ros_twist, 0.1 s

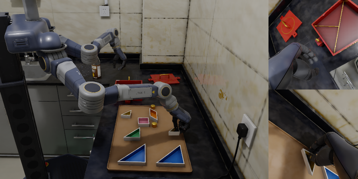R 565 -512 53, -8 3 -100, 91 -42 -9, 0, tips 15 41 124, 24 53 126, 7 54 125, -10 40 60, -21 39 55. L 515 179 132, -34 16 -93, -84 40 38, 18, tips 15 -31 124, 23 -64 126, 6 -64 125, -10 -40 66, -21 -39 60. Base. Camera 26 -1188 684, 37 81 -45, 91 -41 0

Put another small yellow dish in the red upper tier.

right_twist: {linear: {x: -0.012, y: 0.152, z: 0.179}, angular: {x: 0.00, y: 0.00, z: 1.16}}
right_gripper: {position: 0.000}
right_thumb: {thumb_x: 0.000, thumb_y: 0.000, thumb_z: 0.000}
right_index: {index_x: 0.000, index_y: 0.000, index_z: 0.000}
right_middle: {middle_x: 0.000, middle_y: 0.000, middle_z: 0.000}
right_ring: {ring_x: 0.002, ring_y: 0.004, ring_z: -0.013}
right_little: {little_x: 0.000, little_y: 0.000, little_z: 0.000}
left_twist: {linear: {x: 0.000, y: 0.000, z: 0.000}, angular: {x: 0.00, y: 0.00, z: 0.00}}
left_gripper: {position: 0.018}
left_thumb: {thumb_x: 0.000, thumb_y: 0.000, thumb_z: 0.000}
left_index: {index_x: 0.000, index_y: 0.000, index_z: 0.000}
left_middle: {middle_x: 0.000, middle_y: 0.000, middle_z: 0.000}
left_ring: {ring_x: 0.000, ring_y: 0.000, ring_z: 0.000}
left_little: {little_x: 0.000, little_y: 0.000, little_z: 0.000}
cmd_vel: {linear: {x: 0.000, y: 0.000}, angular: {z: 0.00}}
